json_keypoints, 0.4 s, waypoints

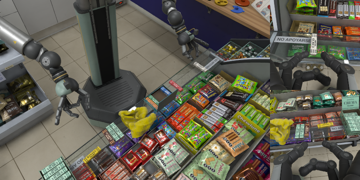R 458 -331 118, 77 11 -63, 14 -99 0, 33, tips 0 -26 144, 23 104 128, 0 25 147, -23 -22 97. L 396 352 55, 76 14 -64, 18 -98 0, 27, tips 0 23 145, 23 -104 128, 0 -21 147, -23 22 98. Base. Camera 935 -373 845, -51 32 -80, 51 86 2
{"right": {"points": [365.3, -344.4, 193.3, 454.2, -304.6, 118.2, 461.8, -357.2, 118.2], "thumb": [0.0, -26.2, 144.5], "index": [23.0, 103.6, 127.9], "middle": [0.0, 24.6, 146.6], "ring": [-23.0, -21.7, 97.3]}, "left": {"points": [305.2, 335.4, 131.1, 400.6, 328.6, 54.9, 392.1, 374.8, 54.7], "thumb": [0.0, 23.2, 144.8], "index": [23.0, -103.8, 127.9], "middle": [0.0, -21.5, 146.9], "ring": [-23.0, 21.6, 97.6]}, "base": [0.0, 0.0, 0.000]}

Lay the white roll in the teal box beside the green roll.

{"right": {"points": [365.4, -344.1, 193.4, 454.2, -304.6, 118.3, 461.8, -356.9, 118.3], "thumb": [0.0, -26.4, 144.5], "index": [23.0, 103.1, 127.6], "middle": [0.0, 24.0, 146.8], "ring": [-23.0, -21.6, 97.2]}, "left": {"points": [330.7, 343.7, 99.4, 426.1, 339.2, 23.2, 417.1, 384.6, 23.2], "thumb": [0.0, 23.5, 144.9], "index": [23.0, -103.7, 128.0], "middle": [0.0, -21.7, 147.1], "ring": [-23.0, 21.5, 97.9]}}
